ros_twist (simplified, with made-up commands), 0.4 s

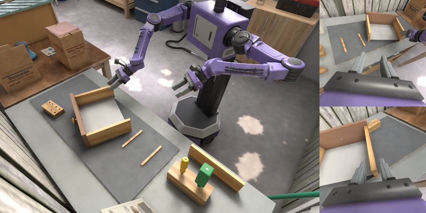R 758 -25 866, 82 -8 -57, -10 -100 -1, 40. L 515 299 986, 79 -22 -58, -27 -96 0, 45. Base. Camera 947 845 1624, -36 -57 -74, -87 49 4

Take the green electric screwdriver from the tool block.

right_twist: {linear: {x: -0.107, y: -0.013, z: 0.103}, angular: {x: 0.00, y: 0.01, z: -0.32}}
right_gripper: {position: 0.049}
left_twist: {linear: {x: 0.000, y: 0.000, z: 0.000}, angular: {x: -0.01, y: 0.00, z: 0.01}}
left_gripper: {position: 0.045}
cmd_vel: {linear: {x: 0.000, y: 0.000}, angular: {z: 0.000}}
